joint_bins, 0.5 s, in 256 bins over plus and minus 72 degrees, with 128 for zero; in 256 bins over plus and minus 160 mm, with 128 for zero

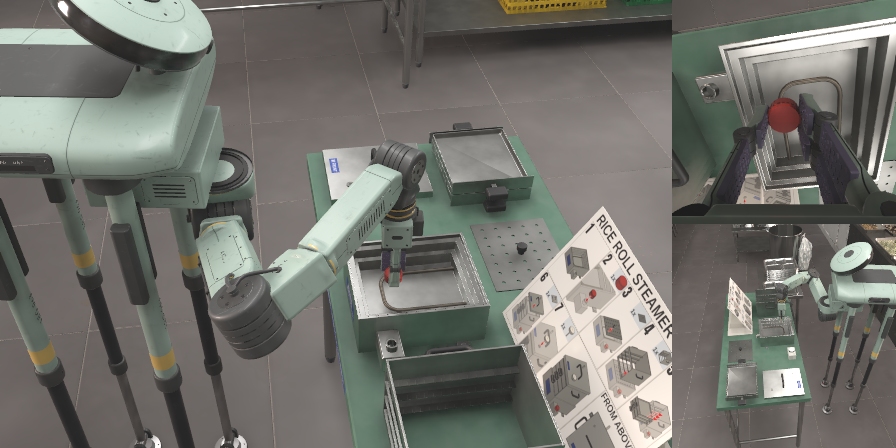R joints 78 103 -67 131 -65 98 -124, 547 -50 150, 0 0 -100, -3 100 0, 30. Torso joints 618. Base. Camera 498 -1045 1125, -4 75 -65, 100 5 -1

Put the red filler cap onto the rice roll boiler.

151 122 119 123 117 127 92 0 128 128 128 128
